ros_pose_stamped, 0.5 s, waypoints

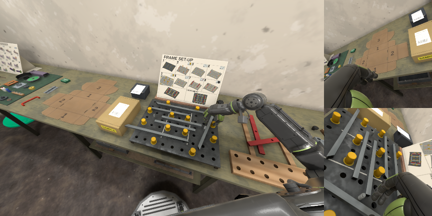R 413 -342 914, 0 1 -100, 69 73 0, 24, tips 15 27 124, 24 66 125, 6 66 125, -10 40 66, -21 39 60. L 301 430 1179, 0 0 -100, -100 0 0, 96, tips 15 12 123, 21 -106 124, 4 -106 125, -13 -107 122, -28 -104 102. Base. Head -10 45. Camera 100 -14 1390, 70 -12 -71, -18 -98 0
right_pose: {position: {x: 0.4132, y: -0.3421, z: 0.9135}, orientation: {x: -0.369, y: -0.929, z: -0.002, w: 0.001}}
right_gripper: {position: 0.0243}
right_thumb: {thumb_x: 0.0149, thumb_y: 0.0270, thumb_z: 0.1243}
right_index: {index_x: 0.0237, index_y: 0.0663, index_z: 0.1252}
right_middle: {middle_x: 0.0063, middle_y: 0.0663, middle_z: 0.1252}
right_ring: {ring_x: -0.0096, ring_y: 0.0403, ring_z: 0.0656}
right_little: {little_x: -0.0214, little_y: 0.0391, little_z: 0.0595}
left_pose: {position: {x: 0.3013, y: 0.4305, z: 1.1795}, orientation: {x: -0.707, y: 0.707, z: 0.000, w: 0.000}}
left_gripper: {position: 0.0960}
left_thumb: {thumb_x: 0.0151, thumb_y: 0.0120, thumb_z: 0.1231}
left_index: {index_x: 0.0211, index_y: -0.1057, index_z: 0.1242}
left_middle: {middle_x: 0.0040, middle_y: -0.1062, middle_z: 0.1253}
left_ring: {ring_x: -0.0125, ring_y: -0.1069, ring_z: 0.1215}
left_little: {little_x: -0.0281, little_y: -0.1044, little_z: 0.1022}
base: {forward: 0.0000, left: 0.0000, turn_left: 0.000}
head: {pan: -0.176, tilt: 0.784}

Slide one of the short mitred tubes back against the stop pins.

right_pose: {position: {x: 0.4141, y: -0.3405, z: 0.8761}, orientation: {x: -0.369, y: -0.929, z: -0.001, w: 0.002}}
right_thumb: {thumb_x: 0.0150, thumb_y: 0.0270, thumb_z: 0.1243}
right_index: {index_x: 0.0237, index_y: 0.0670, index_z: 0.1253}
right_middle: {middle_x: 0.0062, middle_y: 0.0661, middle_z: 0.1251}
right_little: {little_x: -0.0213, little_y: 0.0392, little_z: 0.0599}
left_pose: {position: {x: 0.3015, y: 0.4306, z: 1.1794}, orientation: {x: -0.707, y: 0.707, z: 0.000, w: 0.000}}
head: {pan: -0.175, tilt: 0.784}
